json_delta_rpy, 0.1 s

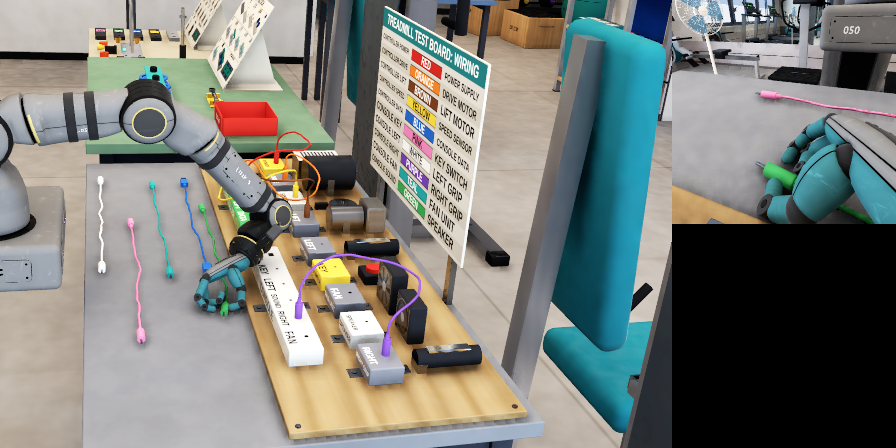R 439 -94 800, -1 -71 -71, -100 3 -2, 11, tips 15 22 91, 15 55 92, 5 37 62. Base. Camera 237 -1442 1542, 26 89 -38, 96 -25 7

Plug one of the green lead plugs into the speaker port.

{"arm": {"grip": 0.13}}
